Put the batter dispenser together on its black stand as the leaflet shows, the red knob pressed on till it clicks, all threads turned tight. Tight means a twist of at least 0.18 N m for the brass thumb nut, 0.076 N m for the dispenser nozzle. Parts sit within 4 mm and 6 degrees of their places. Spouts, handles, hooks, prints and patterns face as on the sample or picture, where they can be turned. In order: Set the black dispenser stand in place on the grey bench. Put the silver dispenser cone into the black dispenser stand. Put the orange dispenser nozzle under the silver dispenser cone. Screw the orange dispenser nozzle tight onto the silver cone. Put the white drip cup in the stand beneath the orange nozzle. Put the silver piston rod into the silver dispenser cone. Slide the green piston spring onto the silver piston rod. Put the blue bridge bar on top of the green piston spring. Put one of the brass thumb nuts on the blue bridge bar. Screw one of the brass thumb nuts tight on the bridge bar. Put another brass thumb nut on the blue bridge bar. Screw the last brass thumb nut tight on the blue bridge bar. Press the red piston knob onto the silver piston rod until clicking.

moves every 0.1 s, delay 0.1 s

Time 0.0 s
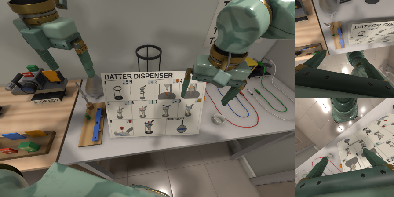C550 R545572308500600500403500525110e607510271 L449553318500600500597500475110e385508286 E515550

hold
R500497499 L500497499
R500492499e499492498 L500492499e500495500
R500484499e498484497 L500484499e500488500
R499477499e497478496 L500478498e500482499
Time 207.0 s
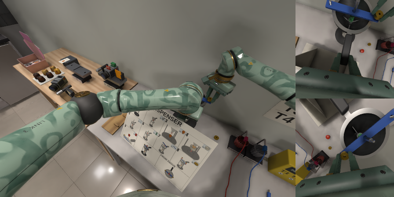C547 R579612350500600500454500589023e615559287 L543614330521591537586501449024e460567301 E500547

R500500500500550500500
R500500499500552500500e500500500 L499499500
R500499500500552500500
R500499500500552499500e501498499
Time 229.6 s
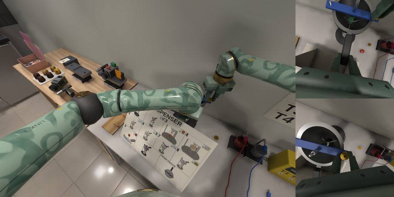C547 R579613350500600500598500482024e616548288 L543614330521591537586501449024e460567301 E500547

R500499500500541500500
R500500499500493500500 L500499499500500500500
hold
hold
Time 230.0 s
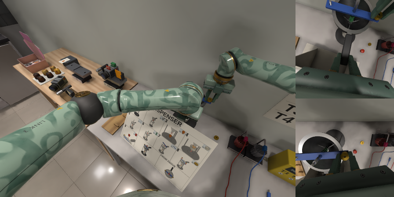C547 R579613350500600500596500472024e616549288 L543614330520591537586502449024e460566301 E500547

R499499499
hold
R499499499500499500504
L500500500
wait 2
R499499499500501500500
R499499499500507500500
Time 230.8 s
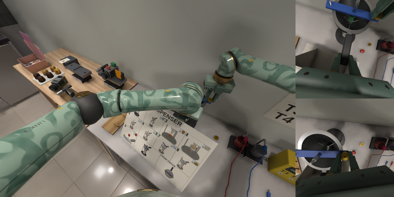C547 R579613350500600500596500472023e616549288 L542614330521591537586502449024e460567301 E500547

R499499499500514500500
R499499500500511500500
hold
R499499500500502501500
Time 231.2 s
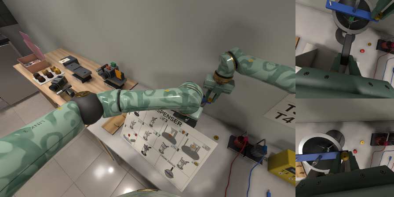C547 R579613350501600500592499461023e616549288 L542614330521591537586502448024e460567301 E500547

hold
R500499499500502500516
hold
hold
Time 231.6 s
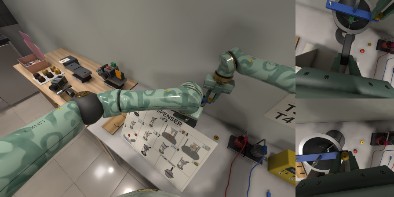C547 R579613350501600500592500460039e616549288 L543614330520591537586502449024e460567301 E500547

hold
R500498499500500500504
R505489495500498500500
R512482489500495500500
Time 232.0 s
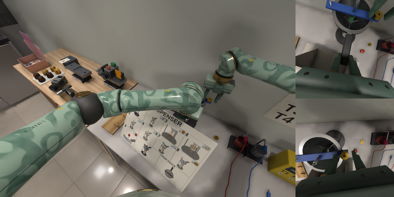C547 R580611349501600500592500461043e617548287 L543614330520591537586502449024e460566301 E500547

R525487478500491501500
R536498467500486501500
R542504462500484500500
R540508463499484500500
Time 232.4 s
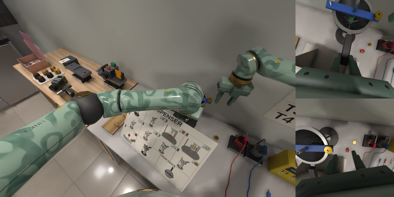C547 R594608337500600501598500478043e629545273 L542614330520591537586502449024e460567301 E500547

R531520471499483500500
R521532481500483500500
R512543490500483500500
R506550494500484500500
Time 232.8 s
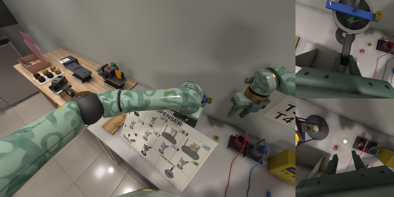C547 R605622328499600500600501504043e634548264 L543614330520591537586502449024e460567301 E500547

R502555497500484499500
R501556499500484499500
R500557500500484500500
R500556500501484500500
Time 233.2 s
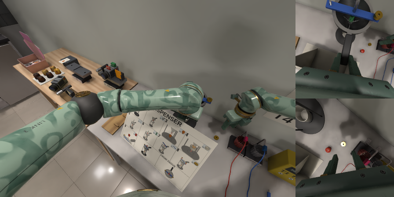C547 R605646327500600499596501528043e630557268 L543614330520591537586502449024e460566301 E500547

R499551500501488500500
R499541500501492500500
R499523500
R499508500
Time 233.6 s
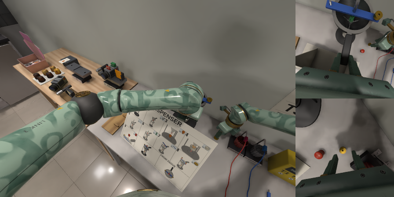C547 R605664327499600500591501541043e625566271 L543614330520591537586502449024e460566301 E500547

hold
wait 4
R500500501
hold
R500499500
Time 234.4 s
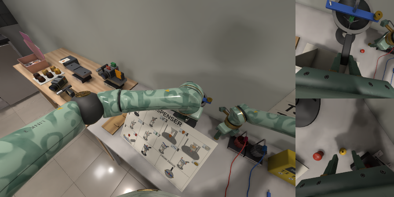C547 R605664328499600500591500541043e624567272 L543614330520591537586502449024e460566301 E500547

hold
hold
R496509499500499500500
R494518498
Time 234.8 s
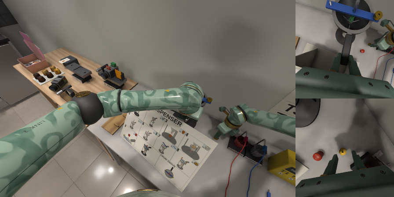C547 R605664328499600500591500541043e624567272 L543614330520591537586502449024e460566301 E500547

R495518499
R498512500500500499500
hold
R500501500
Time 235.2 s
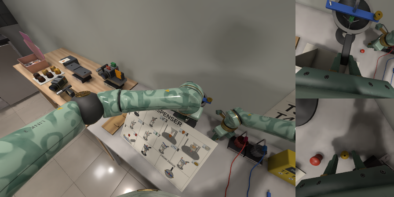C547 R603671327500600500591500541043e621571273 L543614330520591537586502449024e460566301 E500547

hold
R500500499500500500479
hold
R500499500
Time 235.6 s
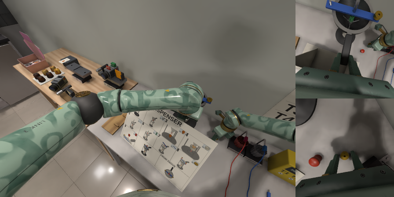C547 R603671327500600500591500541025e621571273 L543614330520591537586502449024e460566301 E500547

R500499500500500500495
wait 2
R499480500500497500500
R499460500500493500500
R500448499500488500500
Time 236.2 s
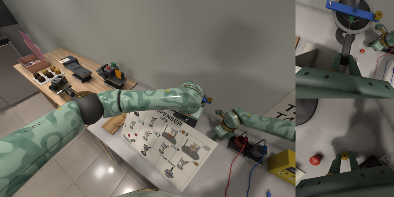C547 R603665327500600500590500544025e625566272 L543614330520591537586502449024e460566301 E500547

R500442499499484500500
R499439499499482501500
R499439500499481501500
R499438500499481500500e510470492
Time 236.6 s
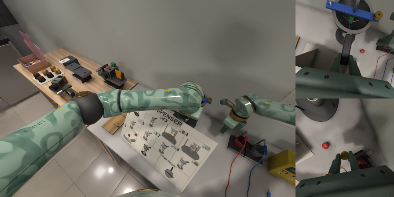C547 R603641327500600501577500564025e632553267 L543614330520591537586502449024e460567301 E500547

R498440500499481500500
R496442502499481500500
R494445504499481500500
R490449508499481500500
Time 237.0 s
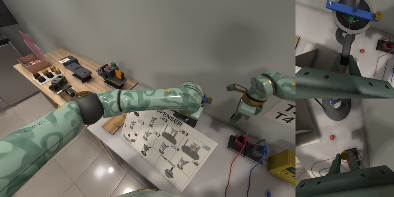C547 R602615328500600500556499583025e634543264 L543614330520591537586502449024e460567301 E500547

R485454512500481500500
R479461517500480500500
R473469522499481500500
R465479529499481500500
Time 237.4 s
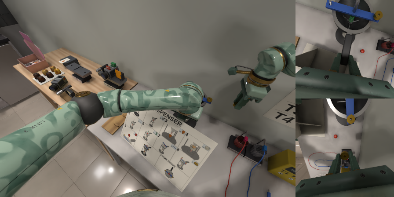C547 R595597334500600500529500596025e630537273 L543614330520591537586502449024e460567301 E500547

R458486535500481500500
R454490538501481500500
R453492538501482500500
R454493537501482501500
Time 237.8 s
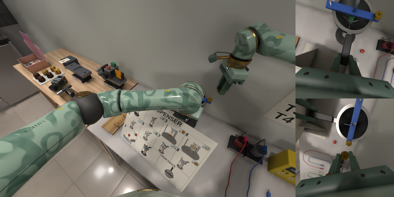C547 R577591349500600499501501600025e614534290 L543614330520591537586502449024e460566301 E500547

R454493538501481501500
R456495537501481500500
R459500535501481500500
R468513527501481500500
